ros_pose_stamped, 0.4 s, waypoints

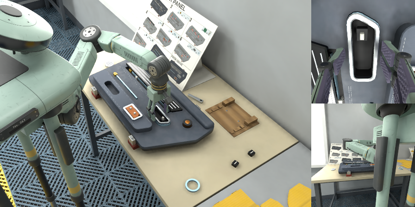R 544 -216 904, 0 -1 -100, -94 33 0, 60. Base. Camera -243 -817 1903, 57 45 -69, 62 -78 0
pose: {position: {x: 0.5440, y: -0.2161, z: 0.9043}, orientation: {x: 0.579, y: -0.815, z: 0.003, w: 0.002}}
gripper: {position: 0.0603}
base: {forward: 0.0000, left: 0.0000, turn_left: 0.000}

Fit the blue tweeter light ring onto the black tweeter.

pose: {position: {x: 0.5428, y: -0.2172, z: 0.9357}, orientation: {x: 0.579, y: -0.815, z: 0.003, w: 0.002}}
gripper: {position: 0.0683}
base: {forward: 0.0001, left: 0.0000, turn_left: 0.000}
